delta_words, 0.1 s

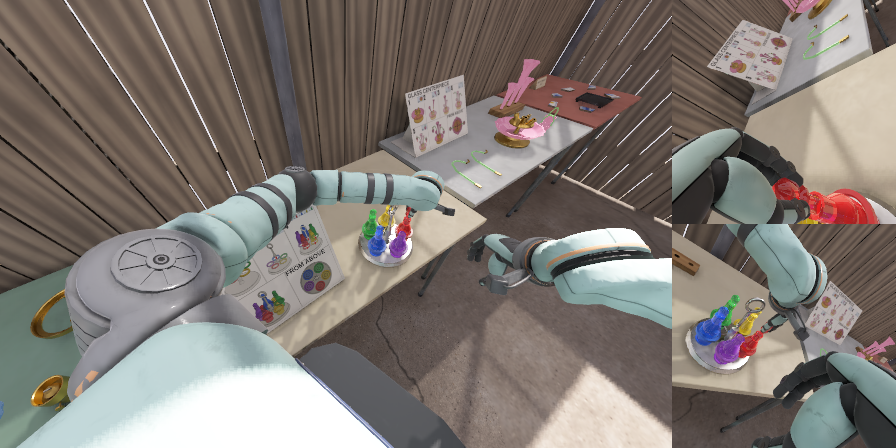R 265 393 214, 0 100 0, 10 0 100, 38, tips 12 14 105, 20 65 106, 6 64 105. L 219 519 487, -3 100 5, -23 4 -97, 11, tips 13 -26 105, 21 -48 106, 5 -51 106. Base. Head 37 47. Camera 676, -2 76 65, 100 3 0

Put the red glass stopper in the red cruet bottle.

R tipaway 0 open 1t500500500i500500500m500500500 L down 6 close 11t501486496i499506498m500508496 B500500500
